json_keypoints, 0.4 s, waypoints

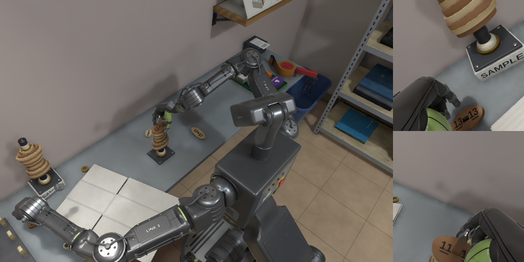R 450 58 191, -1 37 -93, 100 0 -1, 29, tips 16 17 125, 15 76 126, 6 45 63, -10 43 56, -22 42 51. L 533 606 46, 1 0 -100, -98 -17 -1, 33, tips 15 -14 124, 15 -80 125, 6 -44 74, -10 -40 66, -21 -39 60. Base. Camera -205 618 1123, 42 -52 -74, -73 -68 6
{"right": {"points": [450.7, 13.3, 302.5, 425.5, 57.8, 191.3, 474.2, 58.0, 191.0], "thumb": [16.1, 16.6, 124.6], "index": [14.7, 76.1, 125.5], "middle": [6.4, 44.5, 62.9], "ring": [-9.9, 43.4, 55.6], "little": [-22.0, 42.2, 50.5]}, "left": {"points": [531.5, 605.4, 165.6, 506.7, 601.2, 45.3, 558.8, 610.4, 45.9], "thumb": [14.8, -13.8, 124.2], "index": [15.3, -79.8, 125.4], "middle": [6.2, -43.6, 74.1], "ring": [-9.9, -40.0, 66.4], "little": [-21.4, -39.3, 59.7]}, "base": [0.0, 0.0, 0.000]}

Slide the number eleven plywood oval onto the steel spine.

{"right": {"points": [449.6, -17.9, 309.5, 417.6, 26.5, 198.3, 480.0, 26.8, 197.9], "thumb": [15.7, 7.2, 124.6], "index": [15.3, 85.5, 125.6], "middle": [6.4, 43.4, 69.7], "ring": [-9.9, 40.8, 60.3], "little": [-21.5, 39.6, 54.1]}, "left": {"points": [531.6, 605.6, 165.4, 506.8, 601.4, 45.1, 558.9, 610.6, 45.7], "thumb": [15.1, -13.9, 124.2], "index": [15.5, -80.0, 125.4], "middle": [6.2, -43.6, 74.2], "little": [-21.2, -39.3, 59.8]}, "base": [0.0, -0.1, 0.000]}
